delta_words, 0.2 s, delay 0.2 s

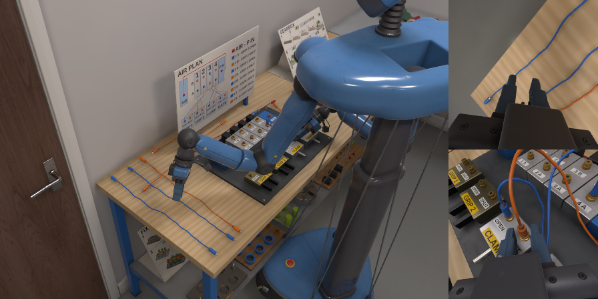R 328 1210 1467, -75 60 -27, -34 0 94, 24. L -151 1163 1058, -18 91 -36, 11 39 92, 23. Base. Camera 1279, 1 66 75, 100 -2 0

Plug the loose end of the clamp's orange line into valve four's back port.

R right 21 up 26 away 9 tipaway 0 L tipaway 0 B500500500
